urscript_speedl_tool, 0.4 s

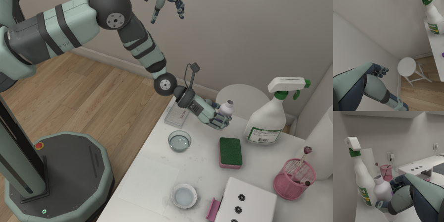R 187 633 522, 81 53 24, 32 -5 -95, 35, tips 14 15 104, 17 62 105, 4 63 105, -11 61 102. L 12 480 800, 0 100 0, -94 0 -35, 81, tips 13 10 103, 18 -89 104, 3 -89 105, -11 -90 102. Camera 1497, 1 77 64, 100 -2 0

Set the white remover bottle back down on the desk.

speedl(in_tool([-0.012, -0.086, 0.143, -0.04, 0.34, 0.03]), a=5) # right
rq_move(192) # right
set_thumb([0.000, 0.000, 0.000]) # right
set_index([0.000, 0.000, 0.000]) # right
set_middle([0.000, 0.000, 0.000]) # right
set_ring([0.000, 0.000, 0.000]) # right
speedl(in_tool([-0.001, -0.001, 0.000, 0.00, 0.00, 0.00]), a=5) # left
rq_move(0) # left
set_thumb([0.000, 0.000, 0.000]) # left
set_index([0.000, 0.000, 0.000]) # left
set_middle([0.000, 0.000, 0.000]) # left
set_ring([0.000, 0.000, 0.000]) # left
